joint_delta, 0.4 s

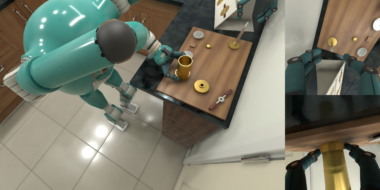R joints 149 6 -106 105 62 -88 56, 457 144 853, 84 -3 -54, 10 99 10, 65, tips 0 -38 145, 12 37 149, -12 52 147. L joints 128 75 -81 58 -79 104 -151, 612 414 983, 0 0 -100, -96 -29 0, 57, tips 0 37 146, 12 -37 147, -12 -37 147. Torso joints 345. Base. Camera 552 -244 1407, -31 33 -89, 86 50 -11

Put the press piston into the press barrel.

R500500500499500500499485t500511498i500483498m500500500 L482507501525499478513486t500492500i500508500m500508500
